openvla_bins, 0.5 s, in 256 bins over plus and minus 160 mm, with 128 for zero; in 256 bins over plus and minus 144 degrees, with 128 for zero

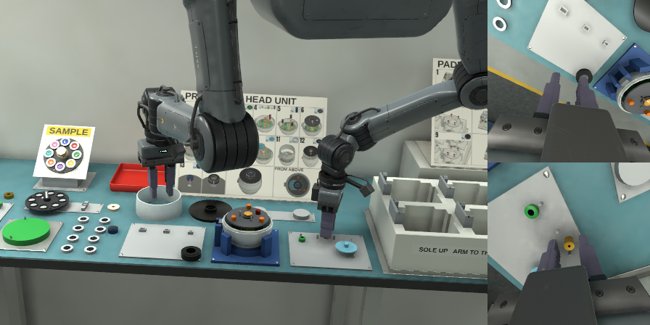R 209 166 1519, -4 92 40, 29 -37 88, 31. L -189 64 1394, -4 91 40, 93 -11 34, 27. Base. Camera 780, 4 -92 -40

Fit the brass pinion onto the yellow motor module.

128 129 129 128 128 128 32 128 128 128 128 128 128 73 128 128 128
